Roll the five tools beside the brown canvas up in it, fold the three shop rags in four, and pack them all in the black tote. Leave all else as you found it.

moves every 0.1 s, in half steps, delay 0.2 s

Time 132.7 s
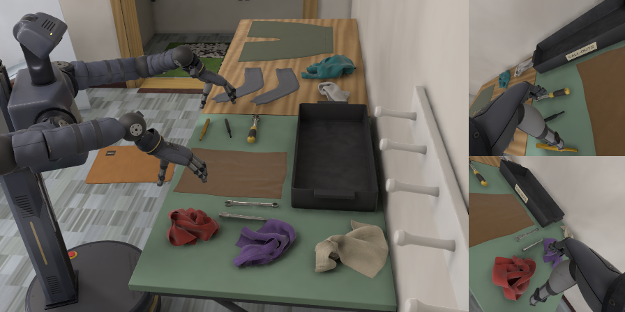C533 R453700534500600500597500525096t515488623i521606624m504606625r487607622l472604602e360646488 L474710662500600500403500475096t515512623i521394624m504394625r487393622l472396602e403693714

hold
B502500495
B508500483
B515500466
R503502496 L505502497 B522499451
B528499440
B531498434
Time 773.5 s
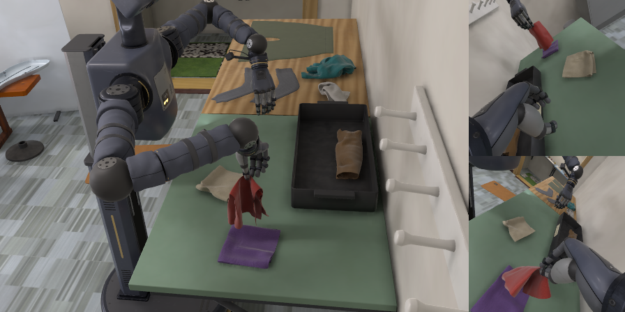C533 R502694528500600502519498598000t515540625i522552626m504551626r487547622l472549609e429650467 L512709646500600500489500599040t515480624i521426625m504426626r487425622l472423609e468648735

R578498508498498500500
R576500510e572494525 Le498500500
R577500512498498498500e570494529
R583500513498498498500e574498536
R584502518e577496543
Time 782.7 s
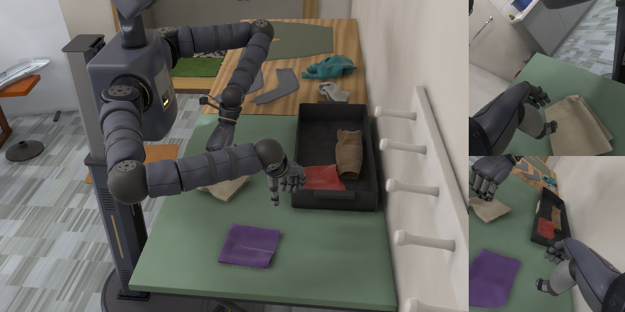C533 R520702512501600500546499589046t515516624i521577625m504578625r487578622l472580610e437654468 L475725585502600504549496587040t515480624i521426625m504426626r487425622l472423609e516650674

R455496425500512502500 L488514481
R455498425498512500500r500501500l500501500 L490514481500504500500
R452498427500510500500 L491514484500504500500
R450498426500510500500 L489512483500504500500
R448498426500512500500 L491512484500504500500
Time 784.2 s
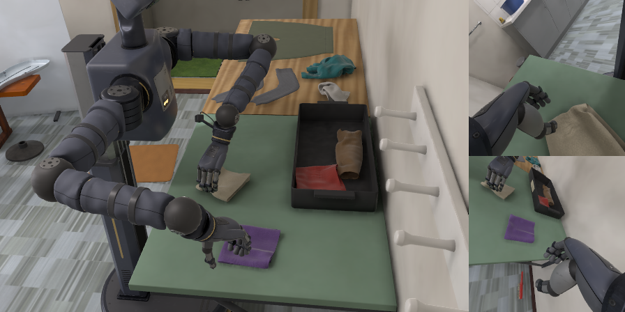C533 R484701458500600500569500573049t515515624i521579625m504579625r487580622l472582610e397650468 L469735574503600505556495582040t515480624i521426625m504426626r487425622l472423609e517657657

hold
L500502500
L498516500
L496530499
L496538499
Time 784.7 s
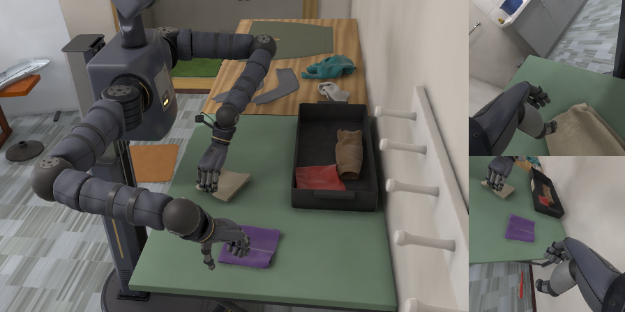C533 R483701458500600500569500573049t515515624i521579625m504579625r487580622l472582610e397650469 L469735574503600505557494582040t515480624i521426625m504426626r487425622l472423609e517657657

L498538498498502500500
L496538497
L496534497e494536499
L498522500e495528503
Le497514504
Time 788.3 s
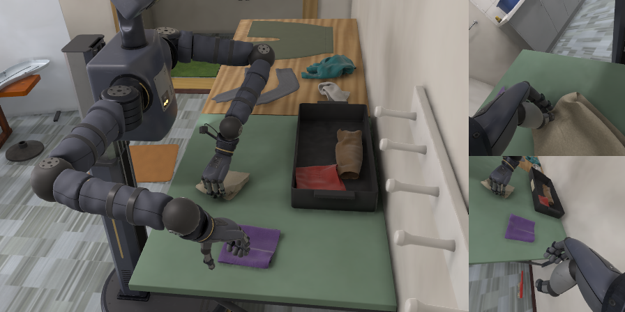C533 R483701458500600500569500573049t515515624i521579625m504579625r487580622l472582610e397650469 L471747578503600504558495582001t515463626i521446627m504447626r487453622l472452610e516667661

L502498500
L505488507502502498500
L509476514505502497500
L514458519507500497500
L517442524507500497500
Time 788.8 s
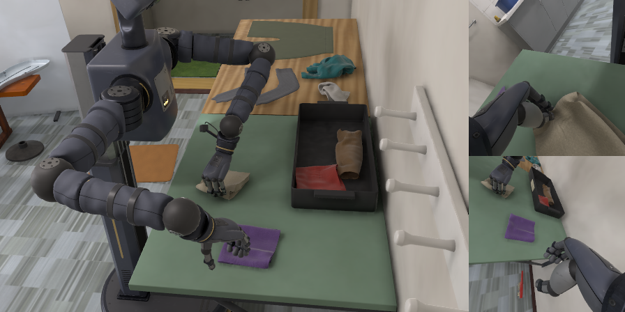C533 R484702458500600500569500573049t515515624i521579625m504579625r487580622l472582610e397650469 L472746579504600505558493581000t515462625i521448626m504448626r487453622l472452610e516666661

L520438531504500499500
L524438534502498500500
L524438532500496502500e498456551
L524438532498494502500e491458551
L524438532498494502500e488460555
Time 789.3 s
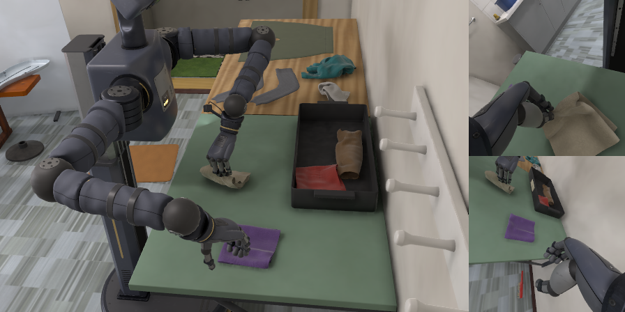C533 R483701458500600500569500573049t515515624i521579625m504579625r487580622l472582610e397650469 L478728587505599509557490582000t514461625i521448626m504450625r487453622l472452610e516652672

L522438529498494502500
L521442527497494504500
L519448525497496504500
L516458520498496502500
L512468513
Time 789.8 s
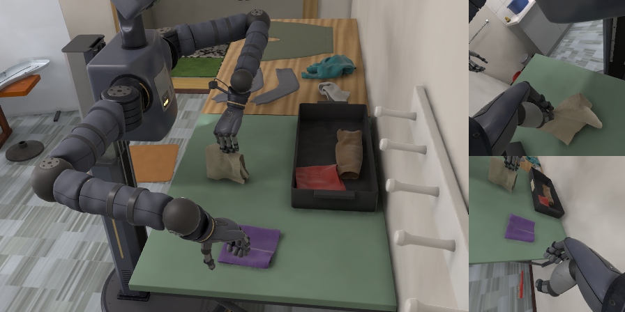C533 R483701458500600500569500573049t515515624i521579625m504579625r487580622l472582610e397650469 L483714594503600506553493585000t514461625i521448626m504450625r487453622l472452610e513645684

L505482507500498502500
R500500500
L500500500500500500500
hold
hold
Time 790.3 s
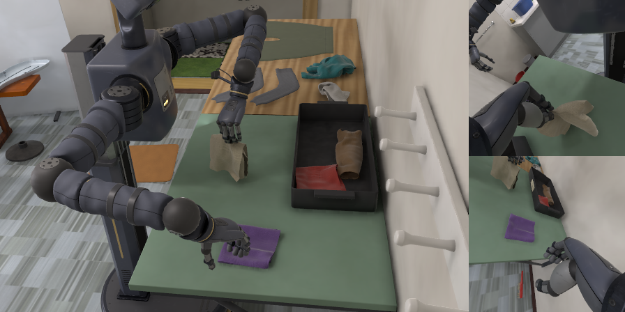C533 R483701458500600500569500573049t515515624i521579625m504579625r487580622l472582610e397650469 L485708596502600505551495586000t514461625i521448626m504450625r487453622l472452610e511642690

hold
hold
hold
hold
hold
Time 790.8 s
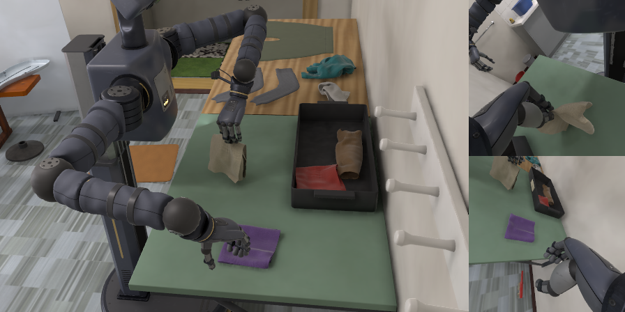C533 R483701458500600500569500573049t515515624i521579625m504579625r487580622l472582610e397650469 L485708596502600505551495586000t514461625i521448626m504450625r487453622l472452610e511642690

hold
hold
hold
hold
hold
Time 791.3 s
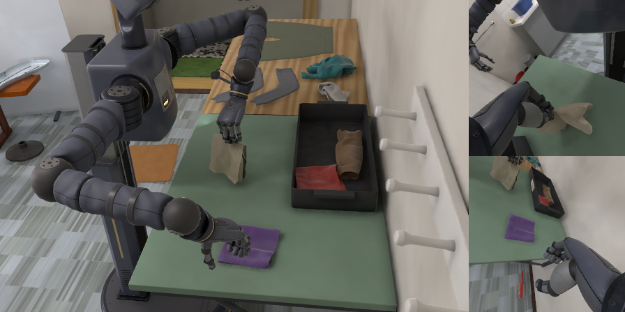C533 R484701458500600500569500573049t515515624i521579625m504579625r487580622l472582610e397650469 L485708596502600505551495586000t514461625i521448626m504450625r487453622l472452610e511642690

hold
hold
hold
hold
hold
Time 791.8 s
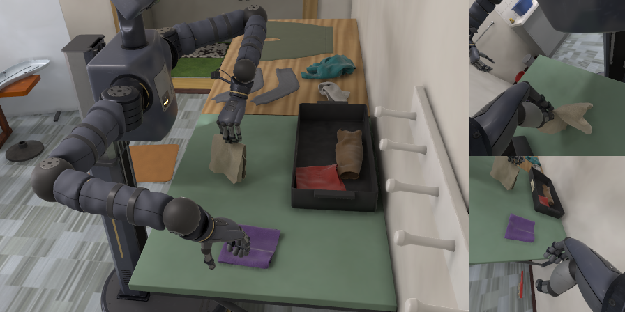C533 R484701458500600500569500573049t515515624i521579625m504579625r487580622l472582610e397650469 L485708596502600505551495586000t514461625i521448626m504450625r487453622l472452610e511642690

hold
hold
hold
hold
hold
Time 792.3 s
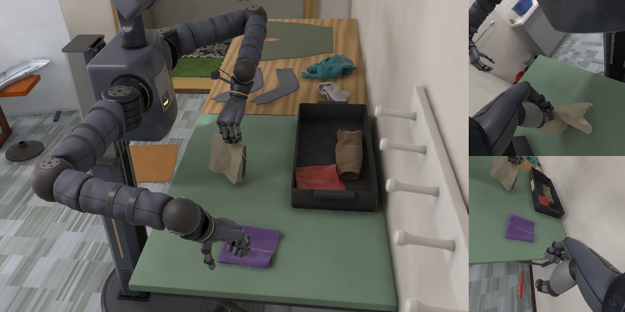C533 R484701458500600500569500573049t515515624i521579625m504579625r487580622l472582610e397650469 L485708596502600505551495586000t514461625i521448626m504450625r487453622l472452610e511642690

hold
hold
hold
hold
L509486516500496500500
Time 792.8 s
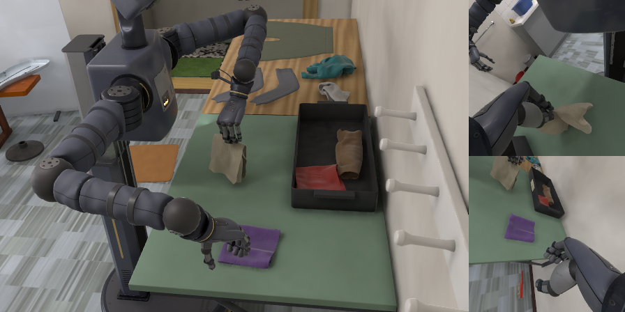C533 R484701458500600500569500573049t515515624i521579625m504579625r487580622l472582610e397650469 L485708596502600505551495586000t514461625i521448626m504450625r487453622l472452610e511642690

L518472532498492500500
L529462549498490500500e466480562
L535456558500488500500
L539456559500486500500
L541462560498486502500
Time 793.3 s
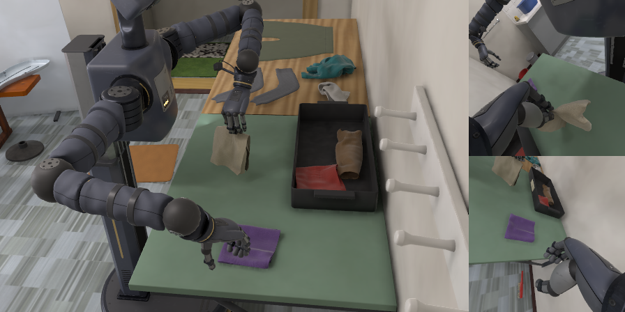C533 R484701458500600500569500573049t515515624i521579625m504579625r487580622l472582610e397650469 L491701606502600504545495589000t514461625i521448626m504450625r487453622l472452610e504639702

L543470558498486502500
L544476560500486500500
L549480559500484500500e458502544
L551482560502484500500e458498542
L553486558502484500500
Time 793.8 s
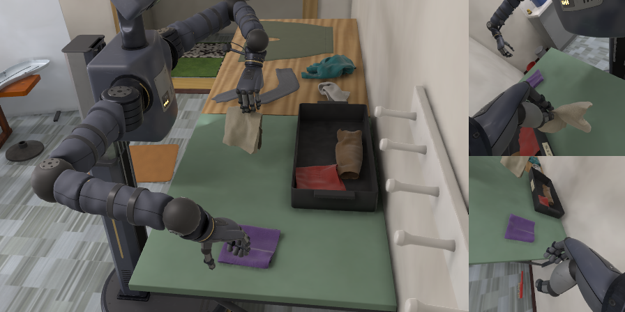C533 R484701458500600500569500573049t515515624i521579625m504579625r487580622l472582610e397650469 L502693620501600503533497594000t514461625i521448626m504450625r487453622l472452610e494640716

L555486559500484500500
L559488558500484500500
L559490558502484500500
L559490558502484498500
L562490556500484498500
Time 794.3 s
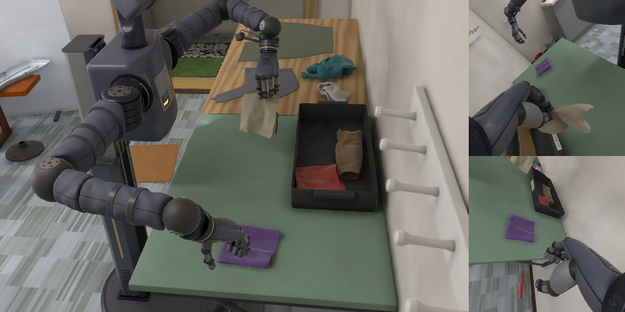C533 R483701458500600500569500573049t515515624i521579625m504579625r487580622l472582610e397650469 L517689636500600503518497598000t514461625i521448626m504450625r487453622l472452610e484642725

L562492554500484500500e491498506
L562496554500484500500e493496505
L564498554502482498500e498498502
L565500552502482500500e502500498
L565500552502484500500
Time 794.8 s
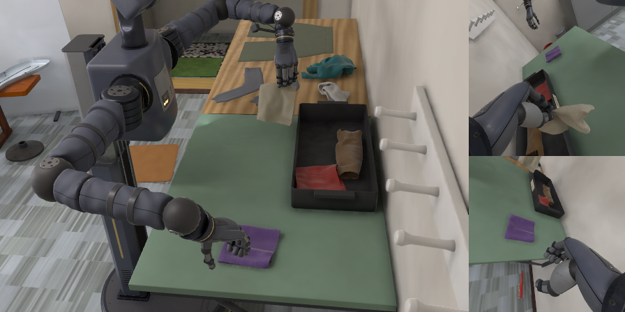C533 R484701458500600500569500573049t515515624i521579625m504579625r487580622l472582610e397650469 L535687653500600503501497600000t514461625i521448626m504450625r487453622l472452610e480643728

L567502553502484498500
L567502551502482498500
L567502549500482500500
L568502547500482500500
L569504543502482498500
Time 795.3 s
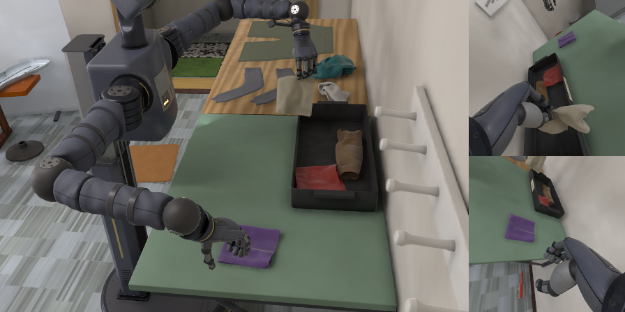C533 R483701458500600500569500573049t515515624i521579625m504579625r487580622l472582610e397650469 L553688667499600504485496599000t514461625i521448626m504450625r487453622l472452610e484643726

L570506537502482498500e534492473
L571512531502484500500
L570528525504482501500
L563546519504482499500
L539554510504488499500
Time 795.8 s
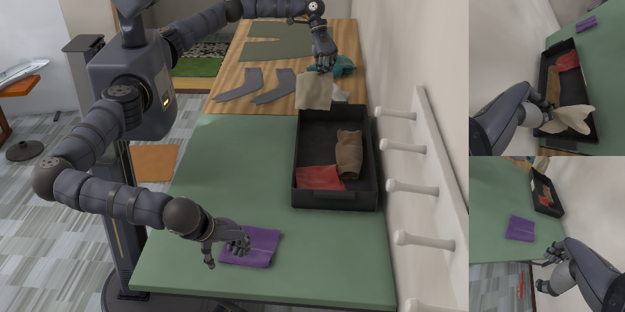C533 R483701458500600500569500573049t515515624i521579625m504579625r487580622l472582610e397650469 L570690676498600505471495596000t514461625i521448626m504450625r487453622l472452610e491642720

L514556503
L500550498502498500500
L498542498
L498524498502500498500
hold
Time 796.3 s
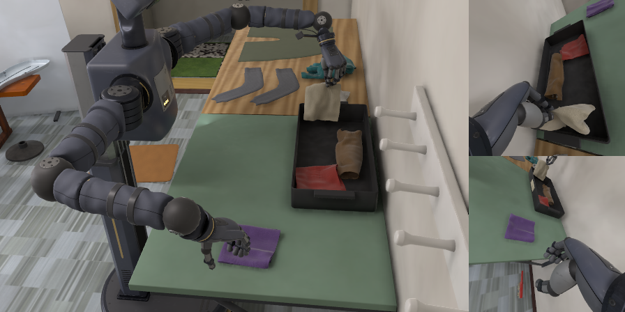C533 R483701458500600500569500573049t515515624i521579625m504579625r487580622l472582610e397650469 L577704678497600507463492593000t514461625i521449626m504450625r487453622l472452610e497648714

hold
hold
hold
L500500500
hold
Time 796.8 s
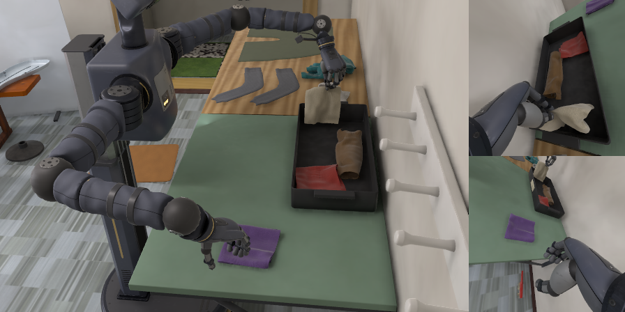C533 R483701458500600500569500573049t515515624i521579625m504579625r487580622l472582610e397650469 L577706678497600508464492593000t514461625i521449626m504450625r487453622l472452610e496649715

hold
hold
hold
hold
hold
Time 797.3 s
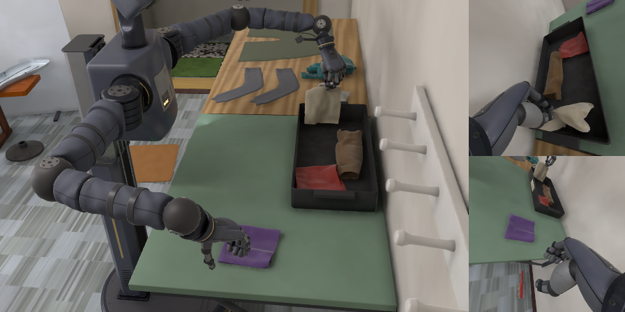C533 R484701458500600500569500573049t515515624i521579625m504579625r487580622l472582610e397650469 L577706678497600508464492593000t514461625i521449626m504450625r487453622l472452610e496649715

hold
hold
hold
hold
hold
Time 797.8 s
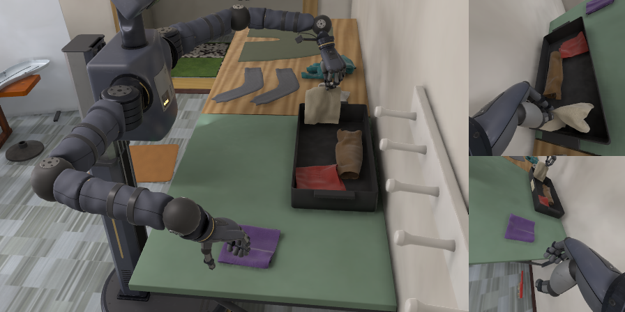C533 R484701458500600500569500573049t515515624i521579625m504579625r487580622l472582610e397650469 L577706678497600508464492593000t514461625i521449626m504450625r487453622l472452610e496649715

hold
hold
hold
hold
hold
L498510491500504502500e506498493
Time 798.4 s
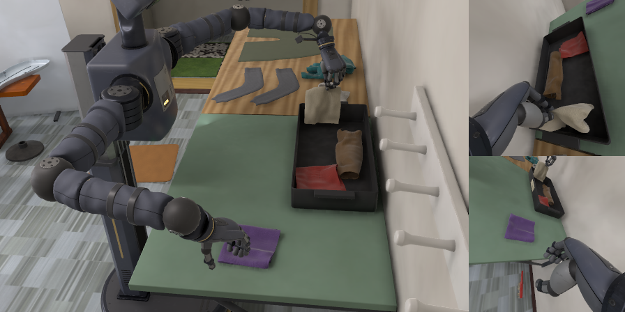C533 R484701458500600500569500573049t515515624i521579625m504579625r487580622l472582610e397650469 L577706678497600508464492593000t514461625i521449626m504450625r487453622l472452610e496649715

L495522483502506502500e506498491
L493532474504508501500
L488538469504512501500
L487542467504514503500
L489542467504516501500
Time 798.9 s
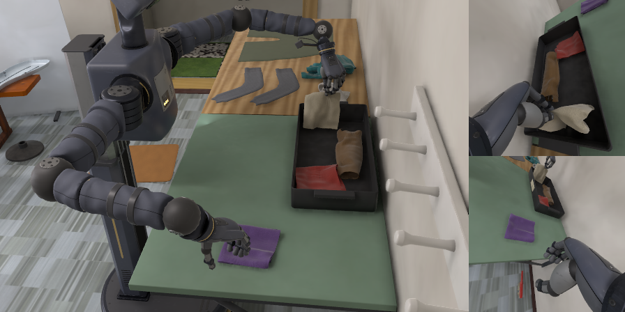C533 R484701458500600500569500573049t515515624i521579625m504579625r487580622l472582610e397650469 L576711674497599510469490594000t514461625i521449626m504450625r487453622l472452610e498649713

L489540467504516501500
L487540467504516501500
L487540467504518501500
L487540465504518501500
L487540467504520501500
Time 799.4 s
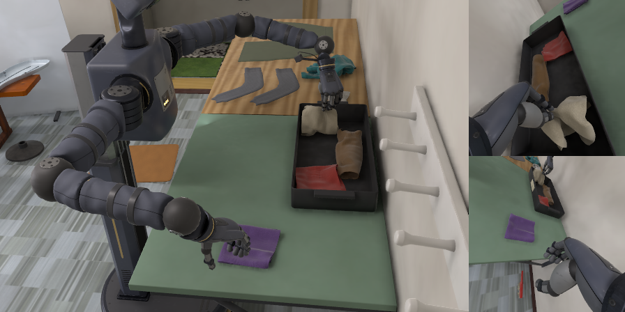C533 R484701458500600500569500573049t515515624i521579625m504579625r487580622l472582610e397650469 L573723665497599514483486598000t514461625i521448626m504450625r487453622l472452610e501654709

L487540467504522499500e515510477
L488536469504520499500
L488530471506518501500
L490526478504514501500
L493520484502510500500
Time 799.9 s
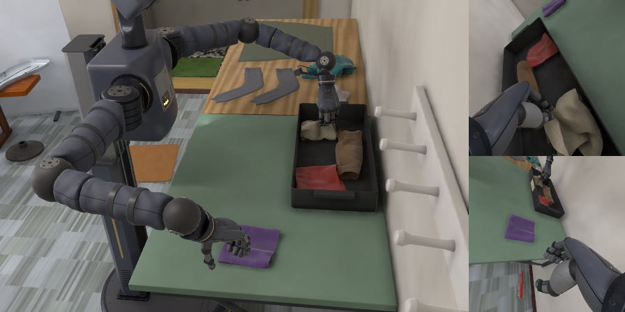C533 R484701458500600500569500573049t515515624i521579625m504579625r487580622l472582610e397650469 L569733656500598518502482598000t514461625i521448626m504450625r487453622l472452610e505658703

L496510491
hold
hold
hold
L498494489502510498500
L495490474502520498500
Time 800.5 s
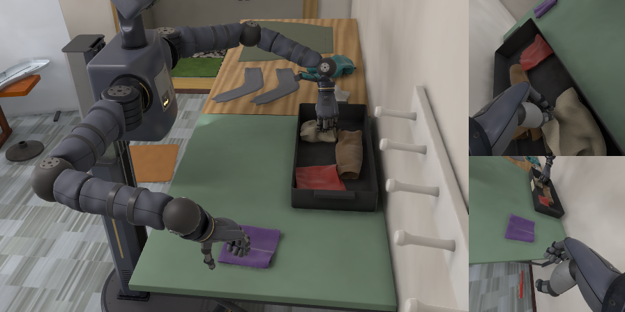C533 R483701458500600500569500573049t515515624i521579625m504579625r487580622l472582610e397650469 L568736653501598520508480598000t514461625i521448626m504450625r487453622l472452610e506660700

L494488462502530498500
L493490456504534499500
L492494451504526499500
L490498451502516498500e514492470
L490500451502512498500
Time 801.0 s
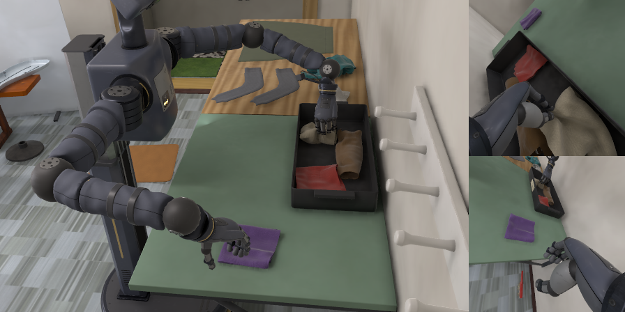C533 R484701458500600500569500573049t515515624i521579625m504579625r487580622l472582610e397650469 L567734644507597522529477593000t514461625i521448626m504450625r487453622l472452610e509659695

L490500451502510498500
L488502450502510498500
L490504451504510499500
L490506451504506499500
L490510451504502499500
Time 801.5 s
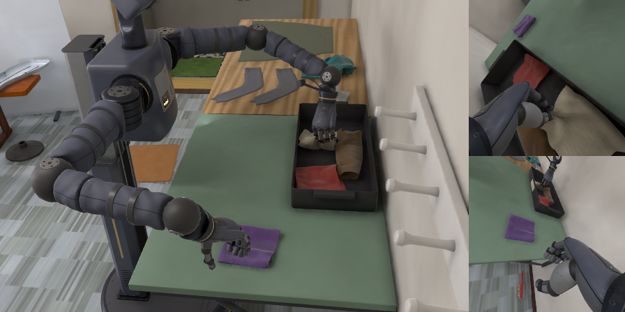C533 R484701458500600500569500573049t515515624i521579625m504579625r487580622l472582610e397650469 L564734631511597523539474589000t514461625i521448626m504450625r487453622l472452610e512658687

L491512455505500497500e509498467
L494512462505500497500e509498467
L494510470e505498477
L494510478502500498500e504506482
L499506487e502502488
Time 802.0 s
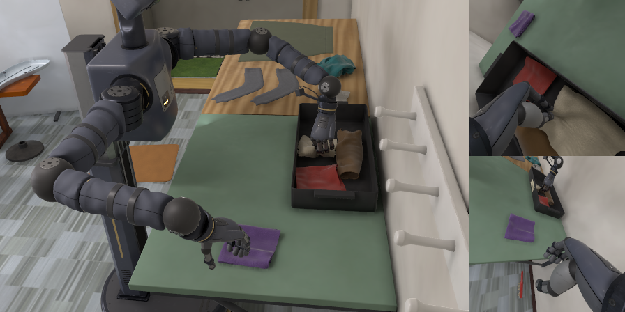C533 R483701458500600500569500573049t515515624i521579625m504579625r487580622l472582610e397650469 L562737619513595528540469587000t514461625i521448626m504450625r487453622l472452610e515659676

Le501500496
hold
hold
L498508489500496500500
L496518479502494500500
L495524474504492499500
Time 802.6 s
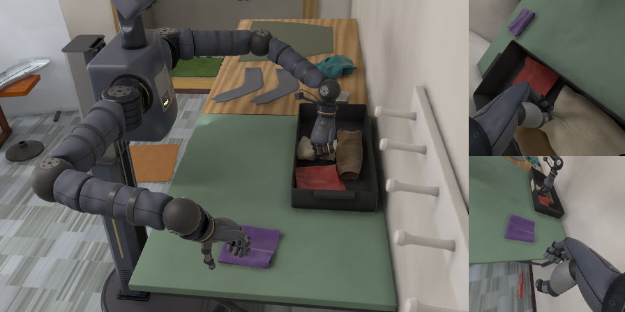C533 R484701458500600500569500573049t515515624i521579625m504579625r487580622l472582610e397650469 L562738617514595528540469586000t514461625i521448626m504450625r487453622l472452610e516659675

L497524477504490499500
L497514485
L498506498502498498500
L500500502
L500500500500500500500
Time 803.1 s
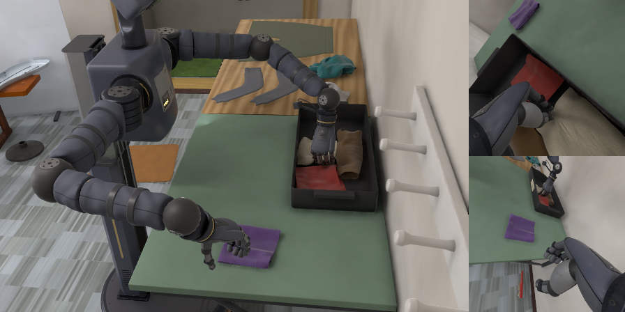C533 R484701458500600500569500573049t515515624i521579625m504579625r487580622l472582610e397650469 L561743611512594532533466588000t514461625i521448626m504450625r487453622l472452610e516662669

hold
L500500500
hold
L500498500498500502500t502486496i499507498m500502499r500499500l500499500
L499498496493498503500t502493497i500502499m500498499r500495500l500496500
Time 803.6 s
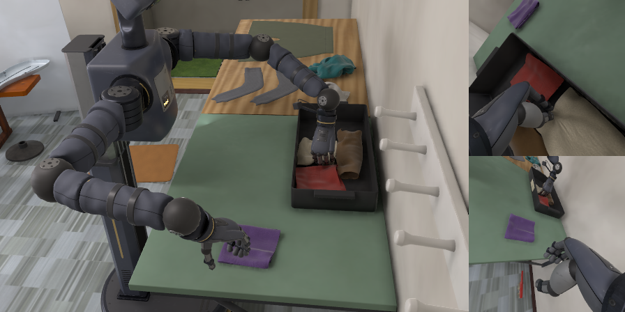C533 R484701458500600500569500573049t515515624i521579625m504579625r487580622l472582610e397650469 L561743612512594532533466588000t514461625i521448626m504450625r487453622l472452610e516662669

L496496491491498502500t501500499i500494501m500494500r500489501l500491500
L494494489487498503500t501510499i500488500m500488500r499480502l500484500
L494490489485498505500t502502499i500492499m500494500r500493499l500493500
L496488489484498507500t501510500i500487499m500490500r500491499l500491500
L498480489485498505500t500503500i500495499m500497500r501499499l500496500
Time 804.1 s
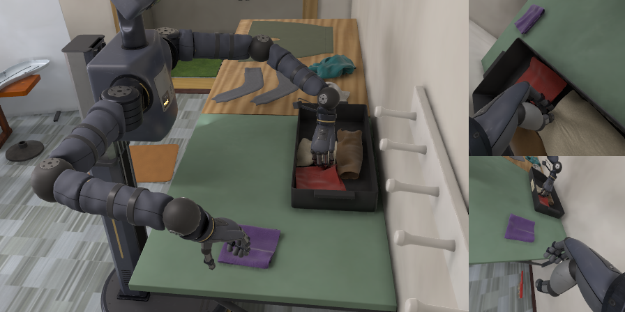C533 R484701458500600500569500573049t515515624i521579625m504579625r487580622l472582610e397650469 L560742609508597523533475591011t515467624i521441626m504440625r487437623l472438610e516663672

L497476493487496505500t500511500i500490500m500489500r500490500l500489500
L497472495489496504500t500505500i500496500m500495500r500495500l501494500
L497470495491496502500t500507500i500493500m500493500r500493500l501492499e499486514
L496468497494494501500t500504500m500496500r500496500e501480515
L496466497496494501500
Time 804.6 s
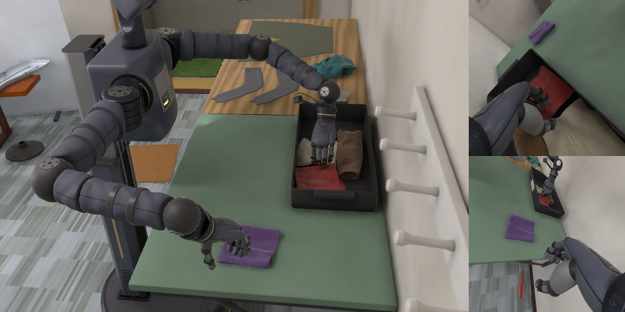C533 R484701458500600500569500573049t515515624i521579625m504579625r487580622l472582610e397650469 L559736606504599513531486594030t515476624i521431626m504430625r487430622l473429610e515664675

L496466497496494501500t500502500r500498500l500498500
L496464499496496501500i500499500
L496464501496496501500t500502500m500499500
L496466499498494502500t500501500
L496472499498496502500
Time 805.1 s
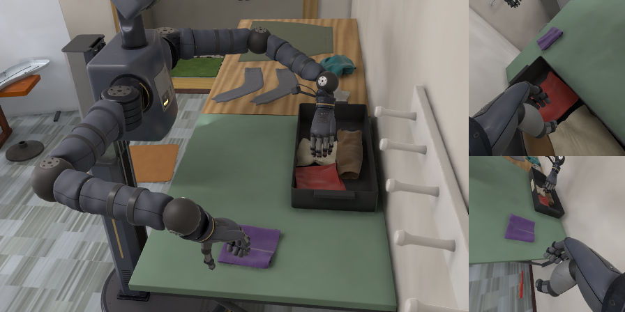C533 R484701458500600500569500573049t515515624i521579625m504579625r487580622l472582610e397650469 L558727606503600509527491596038t515479624i521427625m504427625r487426622l473424609e515659680

L498476500498498502500
L498484502498498502500
hold
L500498502
hold
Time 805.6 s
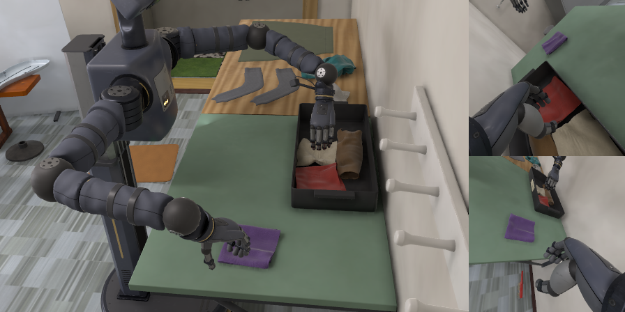C533 R484701458500600500569500573049t515515624i521579625m504579625r487580622l472582610e397650469 L557721606502600507524493597039t515480624i521426625m504426625r487426622l473424609e514656682

L500500500
L495498493500496500500
L486494481498486500500e502484502
L476488468498476500500
L466484458498468500500
L461484451498462500500
